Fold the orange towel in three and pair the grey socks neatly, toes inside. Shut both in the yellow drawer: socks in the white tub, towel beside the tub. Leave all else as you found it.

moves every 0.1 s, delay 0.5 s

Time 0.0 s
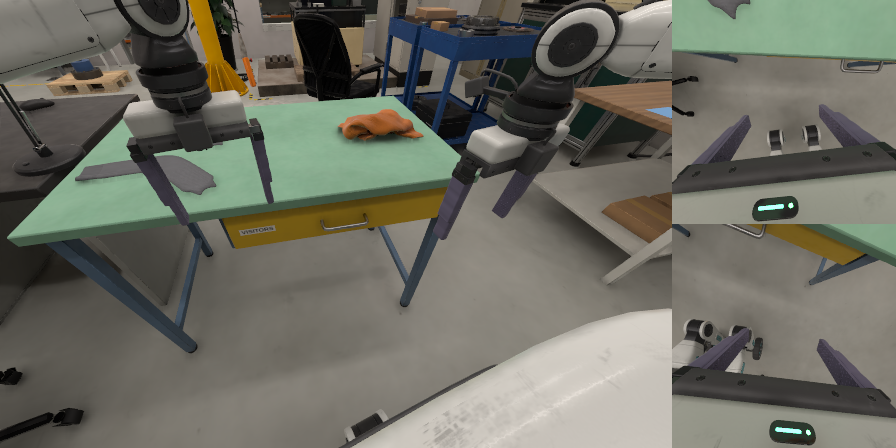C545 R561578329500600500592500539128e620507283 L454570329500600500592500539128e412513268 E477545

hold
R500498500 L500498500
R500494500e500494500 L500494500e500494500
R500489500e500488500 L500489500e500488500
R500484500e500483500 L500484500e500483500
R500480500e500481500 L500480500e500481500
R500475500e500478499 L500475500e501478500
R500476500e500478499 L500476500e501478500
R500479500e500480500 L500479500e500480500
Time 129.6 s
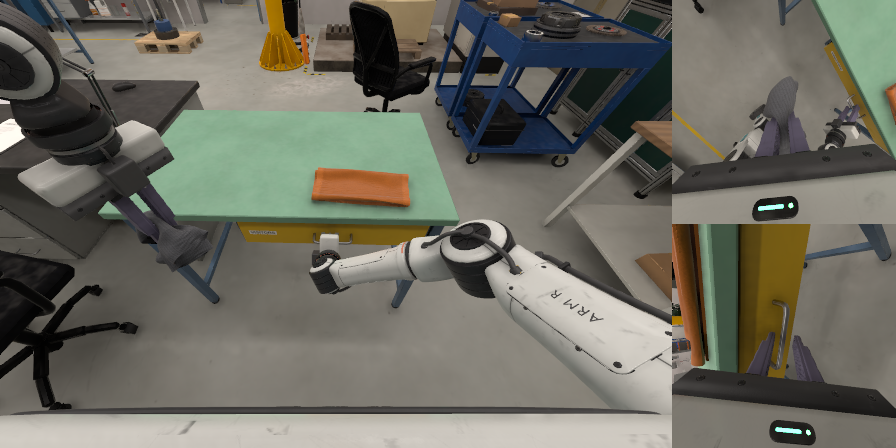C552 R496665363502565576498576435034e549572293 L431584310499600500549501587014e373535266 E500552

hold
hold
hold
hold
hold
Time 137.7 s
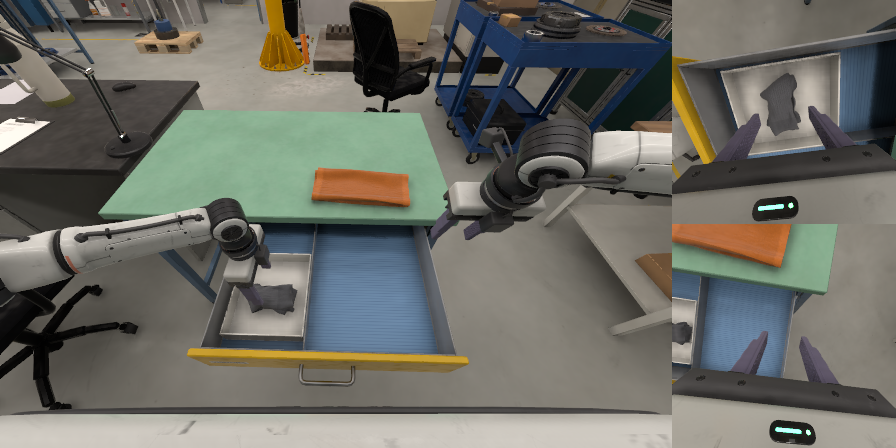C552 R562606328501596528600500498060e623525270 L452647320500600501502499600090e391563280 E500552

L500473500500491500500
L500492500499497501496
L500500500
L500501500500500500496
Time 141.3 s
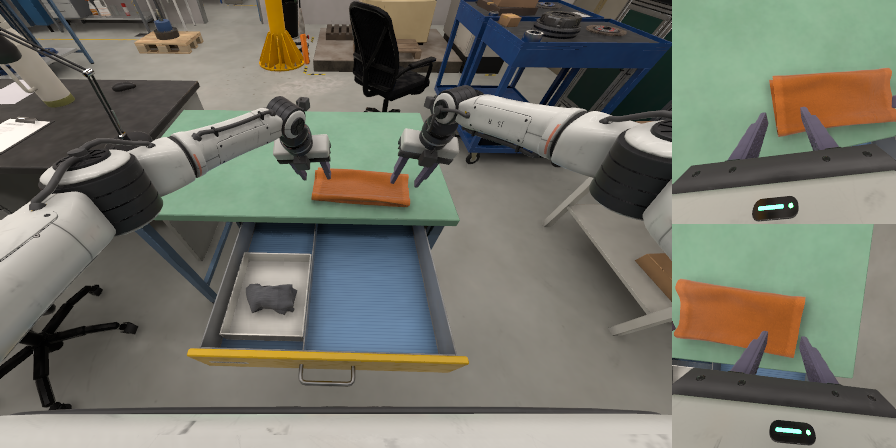C552 R550621386489596526599513491060e583540300 L486620392515589542599487491062e433550302 E500552

R500519500 L501519500
R499512500500500500496 L501513500500500500496
R499507501 L501507500
R498503501 L502502500
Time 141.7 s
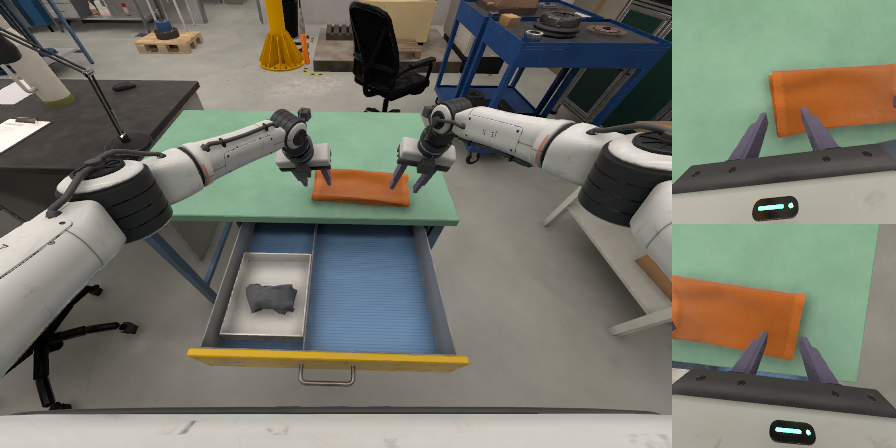C552 R550628386489596526599513491060e582543300 L486627392515590542599487492062e435553302 E500552

R498502500500500499496 L503502500500500500496
R497502500 L503502500500500500496
R497501500499500500496 L503502499500500500496
L503502499500500500496
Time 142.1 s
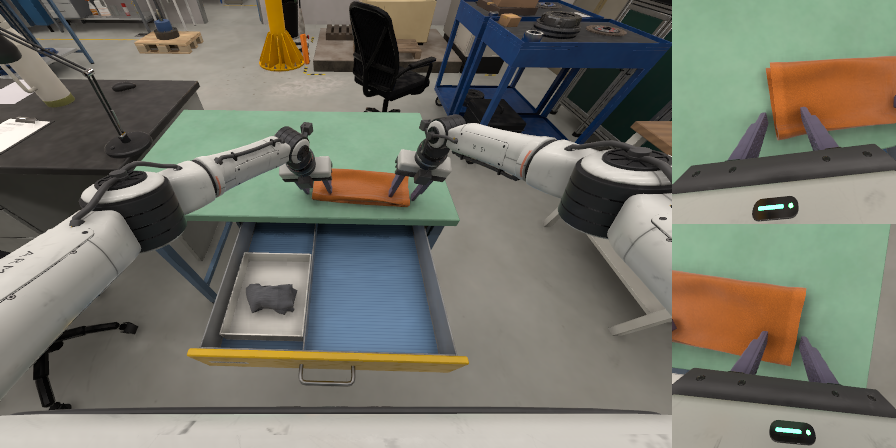C552 R550635386489596526599513491057e579548300 L487635392515589542599487491062e439556301 E500552

R498502500500500500496 L502502500500500500496
R497502500 L503502500500500500496
R497502500500500499496 L503502499499500501496
R497502500 L503502499499500501496
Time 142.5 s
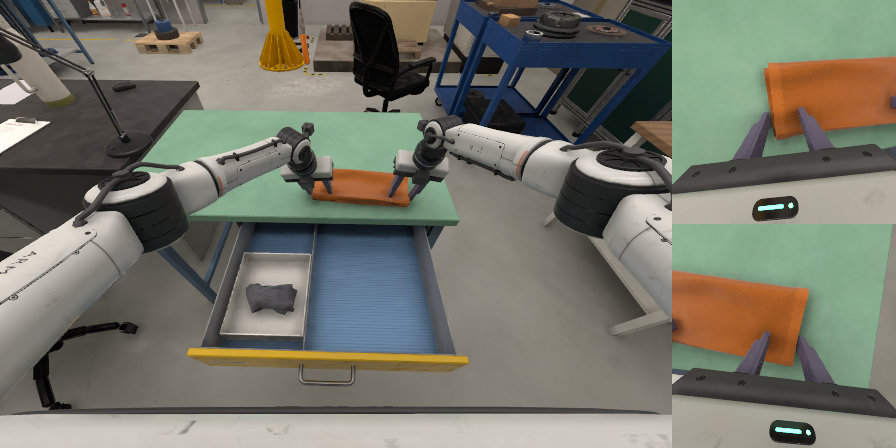C552 R549635387490596526599513491048e578548301 L488635392516589543599487491052e439556301 E500552

R497502500500500500496 L503502500500500500496
R497502500 L502503500500500500496
R497502500499500500496 L502503499500500500496
R497503500 L503503499499500500496
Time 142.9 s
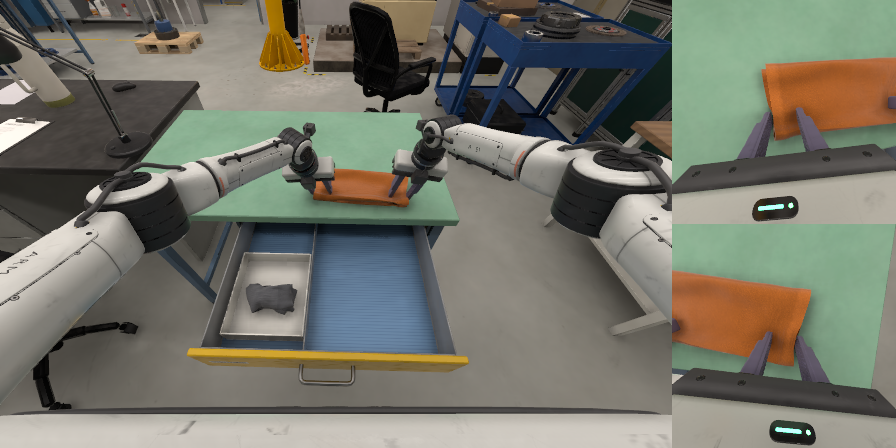C552 R548635387489596526599513491040e577549301 L489635392516589543599486491044e440557301 E500552

R497503500500500500496 L503503499499500501496
R497502499 L503503499500500501496
R498503499500500499496 L503503499500500500496
R497503500 L502503499499500500496
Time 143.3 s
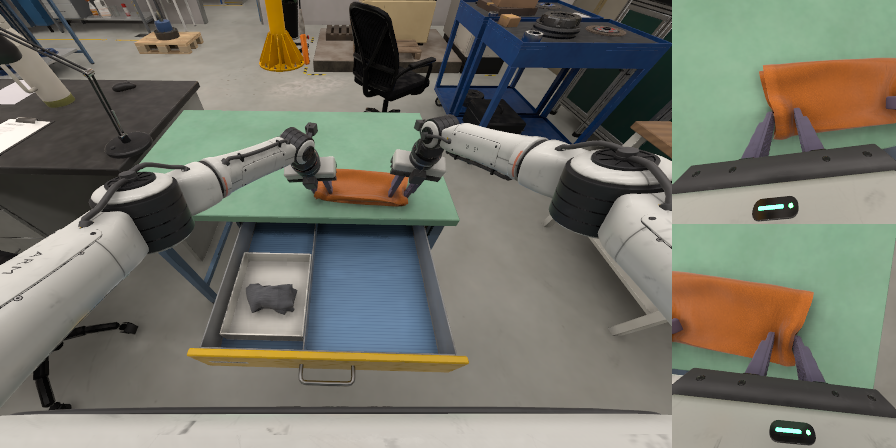C552 R547635387489596526599513491032e577548301 L490634392516589543599486491036e441557301 E500552

R498503500499500500496 L501503499499500500496
L501503500499500501496
R500503499499500500496 L500504500
L499503500500500500496
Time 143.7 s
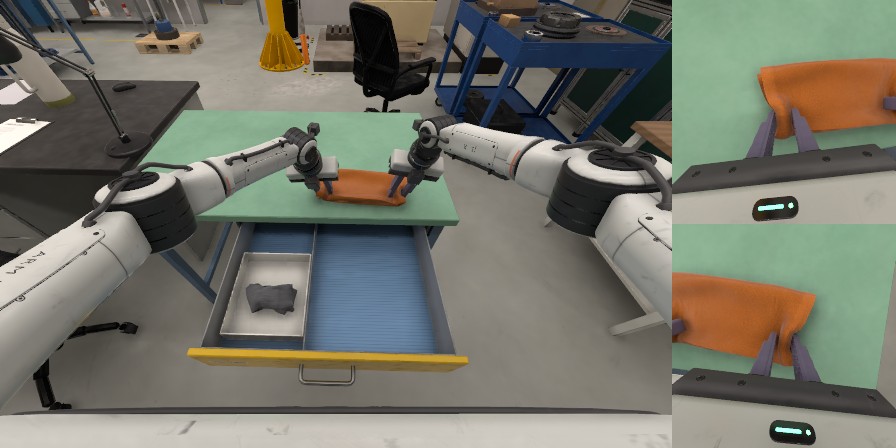C552 R546635387489596526599513491024e576549301 L491634392516589543599487491029e442556301 E500552

R500504500500500499496
L498504499500500501496
R500503499500500500496
L498504500499500500496
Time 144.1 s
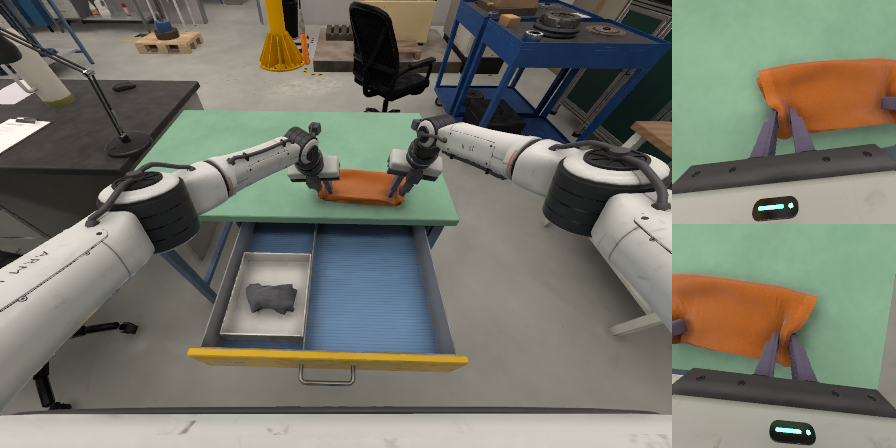C552 R546635387489596526599513491018e575549301 L492634392516589543599487491023e443556301 E500552

R501504500499500500496
L498504500499499501496
R501504500500500499496
hold
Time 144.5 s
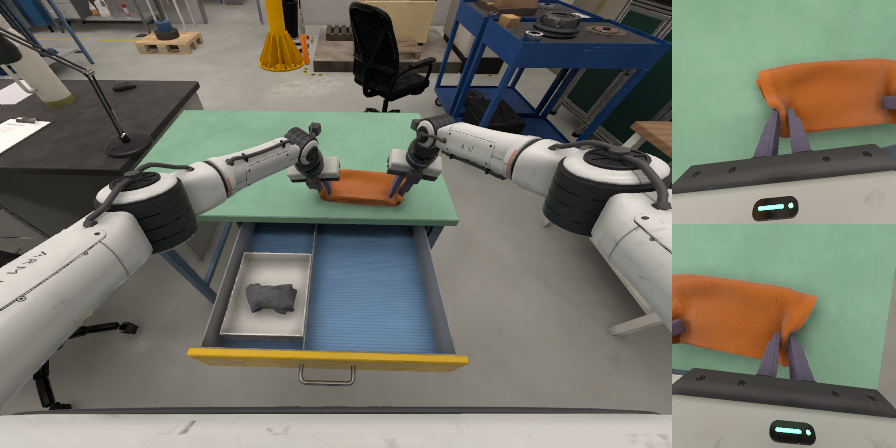C552 R545635387490596526599513491015e575549301 L492634392516589543599487491017e443556301 E500552

hold
R501489497499500500500 L497489497500500500496
R502474494 L496474495
R503466493500500500497 L496466494
